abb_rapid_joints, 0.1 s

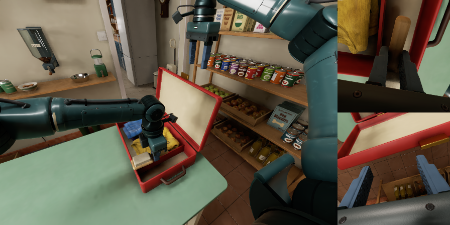R joints 130 45 -108 69 112 -110 -66, 495 -342 402, 0 0 -100, 100 0 0, 65. L joints 100 -8 -105 80 102 -76 -3, 394 -120 118, 1 1 -100, -100 -2 -1, 17. Torso joints 377. Base. Head -26 35. Camera 108 -38 522, 73 -35 -58, -43 -90 0
T_ROB_R: MoveAbsJ [130.2,45.0,-108.0,68.7,112.2,-110.3,-66.5], vmax, fine, tool0;
T_ROB_R: g_MoveTo 64.6;
T_ROB_L: MoveAbsJ [99.5,-8.0,-105.3,80.5,102.0,-76.2,-3.0], vmax, fine, tool0;
T_ROB_L: g_MoveTo 16.9;
Set_torso [377.1];
Set_base [0.0,0.0,0.0];
Set_head [-25.8,35.5];

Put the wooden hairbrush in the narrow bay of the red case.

T_ROB_R: MoveAbsJ [130.2,45.1,-108.0,68.8,112.2,-110.3,-66.5], vmax, fine, tool0;
T_ROB_L: MoveAbsJ [99.2,-10.9,-105.4,77.7,102.5,-76.1,-1.9], vmax, fine, tool0;
T_ROB_L: g_MoveTo 9.0;
Set_base [-0.1,0.1,0.0];
Set_head [-25.6,35.5];
